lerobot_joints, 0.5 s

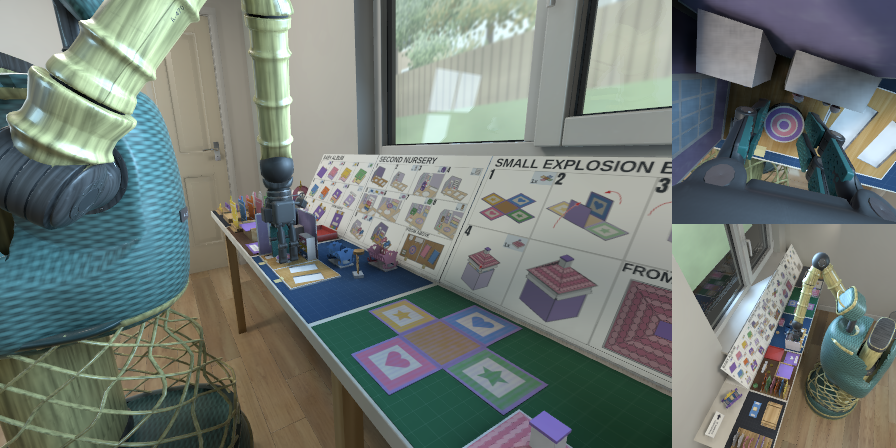R joints 143 0 41 137 -60 -26 76, 427 37 25, 0 1 -100, 28 -96 -1, 48. Torso joints 440. Camera 410 -790 304, 19 95 -24, 98 -20 -5
{"j1.pos": 143.2, "j2.pos": 0.4, "j3.pos": 40.9, "j4.pos": 136.6, "j5.pos": -60.5, "j6.pos": -26.4, "j7.pos": 75.6, "grip.pos": 43, "t1.pos": 440.0}

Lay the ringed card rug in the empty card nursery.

{"j1.pos": 142.9, "j2.pos": -0.5, "j3.pos": 40.3, "j4.pos": 136.5, "j5.pos": -61.0, "j6.pos": -25.4, "j7.pos": 76.0, "grip.pos": 39, "t1.pos": 440.0}
